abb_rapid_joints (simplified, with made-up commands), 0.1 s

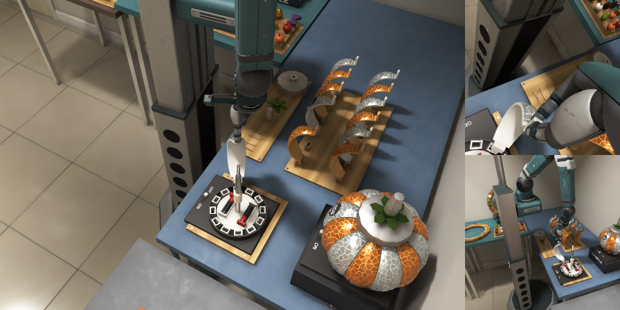R joints 60 43 131 26 -168, 181 -254 205, 3 -30 -95, -32 90 -30, 0, tips 15 38 125, 16 54 126, 6 45 63. Torso joints 935. Base. Camera 419 -863 978, -23 56 -79, 92 38 0
MoveAbsJ [60.2,42.7,131.2,26.1,-168.1], v10, fine, tool0;
g_MoveTo 0.0;
Set_thumb [15.2,38.4,124.7];
Set_index [16.2,54.5,125.7];
Set_middle [6.5,44.8,62.5];
Set_torso [935.5];
Set_base [0.0,0.0,0.0];

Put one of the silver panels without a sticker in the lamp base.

MoveAbsJ [60.4,43.3,131.4,25.3,-168.3], v40, fine, tool0;
Set_thumb [17.0,49.0,121.4];
Set_index [18.4,43.9,121.3];
Set_middle [6.4,44.9,62.5];
